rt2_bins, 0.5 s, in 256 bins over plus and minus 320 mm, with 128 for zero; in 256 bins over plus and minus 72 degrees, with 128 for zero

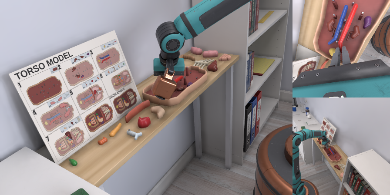R 651 77 810, 17 -27 -95, -97 -24 -11, 8. Camera 411 1032 1292, 29 -83 -47, -96 -26 -13

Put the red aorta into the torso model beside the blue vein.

0 128 128 120 126 130 128 238
